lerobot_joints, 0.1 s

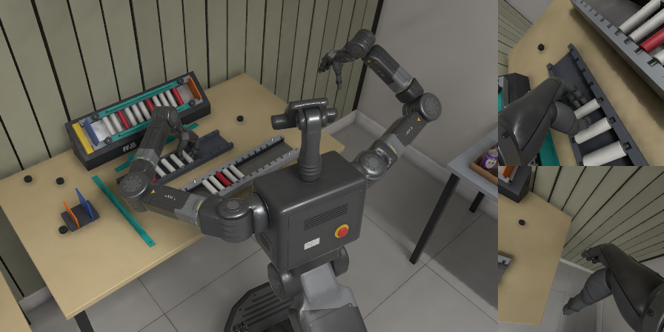R joints 120 71 -71 105 -94 95 -148, 474 -368 267, 0 0 -100, 100 0 0, 96, tips 15 -12 123, 21 106 124, 4 106 125, -13 107 122, -28 104 102. L joints 86 40 -69 83 93 -81 -37, 556 177 23, -4 20 -98, -21 95 21, 24, tips 15 -27 125, 23 -66 125, 6 -66 125, -10 -41 66, -21 -39 60. Torso joints 185. Base. Camera -657 584 1260, 61 -34 -71, -46 -89 3
{"right_j1.pos": 119.8, "right_j2.pos": 71.2, "right_j3.pos": -71.1, "right_j4.pos": 104.6, "right_j5.pos": -94.1, "right_j6.pos": 94.5, "right_j7.pos": -147.5, "right_grip.pos": 100, "right_thumb_x.pos": 15.0, "right_thumb_y.pos": -12.0, "right_thumb_z.pos": 123.1, "right_index_x.pos": 21.1, "right_index_y.pos": 105.6, "right_index_z.pos": 124.2, "right_middle_x.pos": 4.0, "right_middle_y.pos": 106.3, "right_middle_z.pos": 125.3, "right_ring_x.pos": -12.5, "right_ring_y.pos": 106.7, "right_ring_z.pos": 121.6, "right_little_x.pos": -28.1, "right_little_y.pos": 104.4, "right_little_z.pos": 102.2, "left_j1.pos": 85.7, "left_j2.pos": 39.6, "left_j3.pos": -68.6, "left_j4.pos": 82.8, "left_j5.pos": 93.0, "left_j6.pos": -81.0, "left_j7.pos": -37.2, "left_grip.pos": 25, "left_thumb_x.pos": 14.8, "left_thumb_y.pos": -26.8, "left_thumb_z.pos": 124.6, "left_index_x.pos": 23.4, "left_index_y.pos": -66.2, "left_index_z.pos": 125.1, "left_middle_x.pos": 5.7, "left_middle_y.pos": -66.2, "left_middle_z.pos": 125.0, "left_ring_x.pos": -9.9, "left_ring_y.pos": -40.6, "left_ring_z.pos": 65.9, "left_little_x.pos": -21.5, "left_little_y.pos": -39.0, "left_little_z.pos": 59.8, "t1.pos": 185.2, "forward.pos": 0.0, "left.pos": 0.0, "turn_left.pos": 0.0}

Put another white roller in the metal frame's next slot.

{"right_j1.pos": 119.8, "right_j2.pos": 71.2, "right_j3.pos": -71.1, "right_j4.pos": 104.6, "right_j5.pos": -94.1, "right_j6.pos": 94.5, "right_j7.pos": -147.5, "right_grip.pos": 100, "right_thumb_x.pos": 14.9, "right_thumb_y.pos": -12.0, "right_thumb_z.pos": 123.1, "right_index_x.pos": 21.1, "right_index_y.pos": 105.6, "right_index_z.pos": 124.2, "right_middle_x.pos": 3.9, "right_middle_y.pos": 106.3, "right_middle_z.pos": 125.3, "right_ring_x.pos": -12.6, "right_ring_y.pos": 106.7, "right_ring_z.pos": 121.6, "right_little_x.pos": -28.2, "right_little_y.pos": 104.3, "right_little_z.pos": 102.2, "left_j1.pos": 85.9, "left_j2.pos": 39.5, "left_j3.pos": -68.7, "left_j4.pos": 82.9, "left_j5.pos": 92.7, "left_j6.pos": -81.1, "left_j7.pos": -37.0, "left_grip.pos": 22, "left_thumb_x.pos": 14.8, "left_thumb_y.pos": -30.8, "left_thumb_z.pos": 124.6, "left_index_x.pos": 23.4, "left_index_y.pos": -64.2, "left_index_z.pos": 125.1, "left_middle_x.pos": 6.7, "left_middle_y.pos": -64.2, "left_middle_z.pos": 125.0, "left_ring_x.pos": -9.9, "left_ring_y.pos": -40.6, "left_ring_z.pos": 65.4, "left_little_x.pos": -20.9, "left_little_y.pos": -39.0, "left_little_z.pos": 59.0, "t1.pos": 185.2, "forward.pos": -0.1, "left.pos": 0.1, "turn_left.pos": 0.0}
